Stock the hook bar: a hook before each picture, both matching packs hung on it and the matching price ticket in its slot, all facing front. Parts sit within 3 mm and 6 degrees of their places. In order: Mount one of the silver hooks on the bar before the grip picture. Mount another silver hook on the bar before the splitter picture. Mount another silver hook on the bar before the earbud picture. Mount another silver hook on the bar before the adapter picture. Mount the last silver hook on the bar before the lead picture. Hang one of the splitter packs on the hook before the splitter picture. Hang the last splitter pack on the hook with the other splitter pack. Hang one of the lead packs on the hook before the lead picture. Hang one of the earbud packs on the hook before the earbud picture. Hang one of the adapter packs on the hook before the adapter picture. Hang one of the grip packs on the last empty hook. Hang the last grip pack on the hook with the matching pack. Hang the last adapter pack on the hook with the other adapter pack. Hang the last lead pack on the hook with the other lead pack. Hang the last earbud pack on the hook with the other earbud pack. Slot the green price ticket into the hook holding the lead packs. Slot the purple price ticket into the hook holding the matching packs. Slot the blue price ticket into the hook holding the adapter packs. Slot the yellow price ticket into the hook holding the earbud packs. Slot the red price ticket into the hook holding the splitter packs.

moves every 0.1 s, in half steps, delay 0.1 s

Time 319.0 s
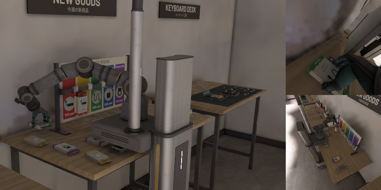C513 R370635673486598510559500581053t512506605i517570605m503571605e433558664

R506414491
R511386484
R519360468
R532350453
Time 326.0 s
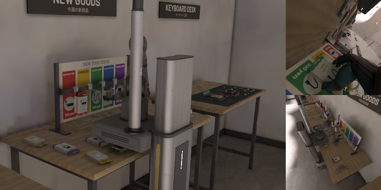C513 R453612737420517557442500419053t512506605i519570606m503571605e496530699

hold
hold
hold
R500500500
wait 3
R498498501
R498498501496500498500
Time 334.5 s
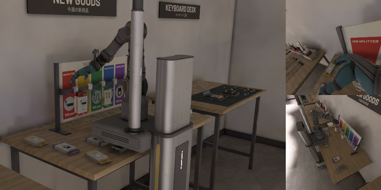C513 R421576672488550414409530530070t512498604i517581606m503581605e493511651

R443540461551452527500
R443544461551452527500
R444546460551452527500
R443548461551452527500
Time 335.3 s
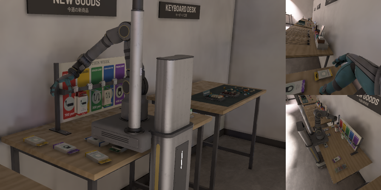C513 R402593660504590457402495480070t512498604i517581606m503581605e485512659

R444562462547448525500
R443568461547446525500e441526545
R436580458545446526500e428536547
R432592456544446524500e415548547
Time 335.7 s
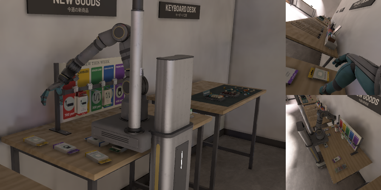C513 R393604654500599484415492448070t512498604i517581606m503581605e476515665

R428608455539450521500e399564539
R428618455532458519500e393576528
R438616464521472511500e403580521
R453604475510486507500e422574517
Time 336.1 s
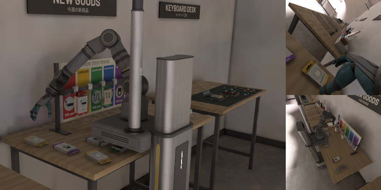C513 R380621647489599506435497424070t512498604i517581606m503581605e460525673

R472580486e448560517
R485558494501500502500e467544515
R494534499
R498516501
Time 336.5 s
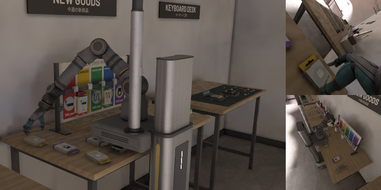C513 R374636644486599510440499420070t512498604i517581606m503581605e449536675

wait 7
R501498502
hold
hold
R500506500
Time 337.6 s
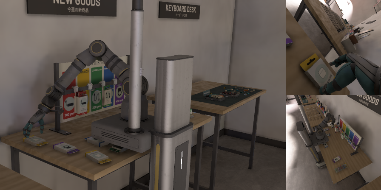C513 R373638644486598510440499420070t512498604i517581606m503581605e448537676

R500518500
R500532500
R501540502
R501538502
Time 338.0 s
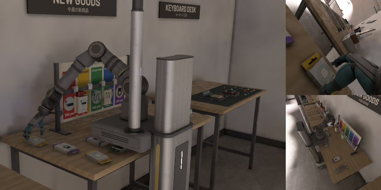C513 R373642644486598510440500420070t512498604i517581606m503581605e447539677

R500530503
R501518502
hold
hold
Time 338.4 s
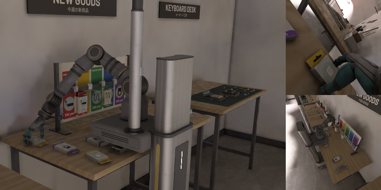C513 R373647644486598510440499420070t512498604i517581606m503581605e445544679

R500500500t500503500i500498500m500497500
Rt500505500i500496500m500495500
Rt500505500m500495500
Rt500505500i500496500m500495500
Rt500505500i500496500m500495500
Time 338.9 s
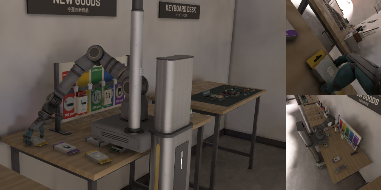C513 R373647644486598510440499420062t513502605i517577606m503576605e445544679

Rt500505500i500496500m500495500
Rt500499500i500496500m500499500
Rt500499500i500496500
Rt500504500i501500500m500499500
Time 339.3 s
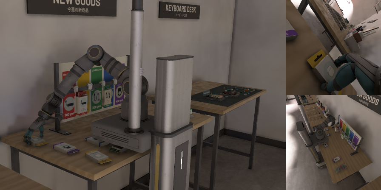C513 R373647644486598510440499420056t513504605i517573606m503573605e445544679

Rt500511500i500497500m500497500
Rt501517499i500493500m500495499
Rt501516499i500491500m500494499
R501496502t501515499i500490500m500493499
R501488502m500493499
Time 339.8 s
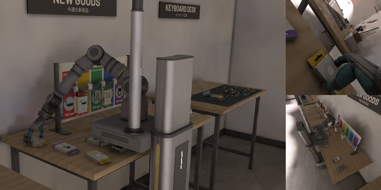C513 R373647644486598510440499420053t513507605i518573606m503573605e445544679

R501476502
R501460502t500516498
R501448502
R501446502
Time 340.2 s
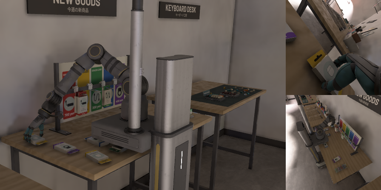C513 R373644644486598510440499420053t513507605i518572606m503572605e446542678

R501454502
R501472502
hold
hold
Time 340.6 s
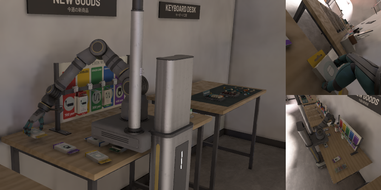C513 R373636644486598510440499420053t513507604i518572606m503572605e449536676

hold
R505482504
R515468506
R539458518
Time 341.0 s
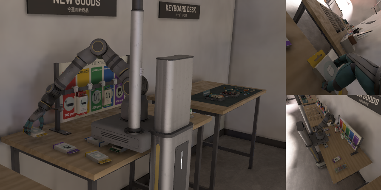C513 R374635644486598510440499420053t513507604i518572606m503572605e449535675

R565458529
R587460539e577448519
R597464542e583450517
R585472536e573458510
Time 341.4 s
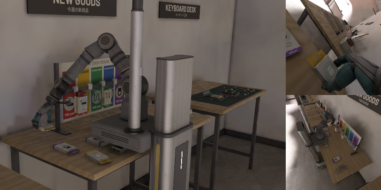C513 R384628649485598510440499420053t513507604i518572606m503572605e458528677

R566480528
R538490517
R519496508
Rt501515499
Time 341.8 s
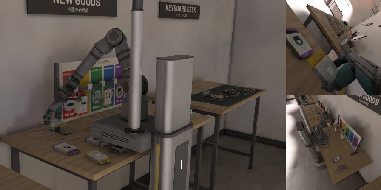C513 R395625653485598510440499420053t513507604i518572606m503572605e469522679

hold
hold
B498498500
B493492500
B485484500
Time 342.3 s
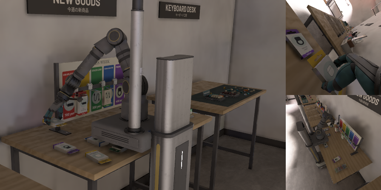C513 R396625653486598510440500420053t513507604i518572606m503572605e470522679

B477475500
B470467500
B465460500
B460455500
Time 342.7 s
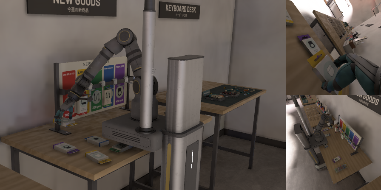C513 R410625656486598510440500420053t513507604i518572606m503572605e482522681

R501498502 B456451500
B454449500
B453449500
B454450499
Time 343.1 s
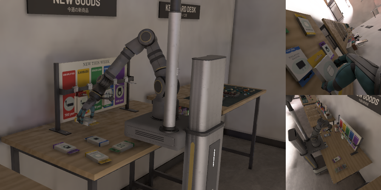C513 R437625662486598510440499420053t513507604i518572606m503572605e508522687

B457452499
B461456500
B466462500
B471469500
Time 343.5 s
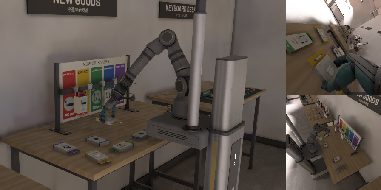C513 R463625668486598510440499420053t513507604i518572606m503572605e534522693

B478476500
B486485500
B495493500
hold
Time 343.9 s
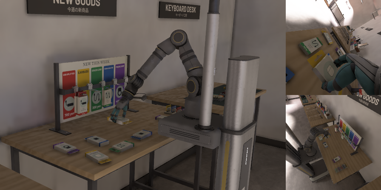C513 R475624671485598510440499420053t513507604i518572606m503572605e548522696

hold
hold
hold
hold
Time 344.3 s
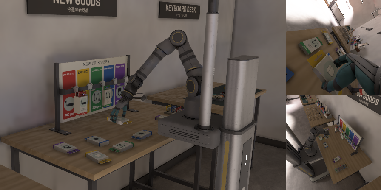C513 R474625671486598510440499420053t513507604i518572606m503572605e548522696

Rt502516499i499491499m501493500
hold
hold
R492494513502492499500
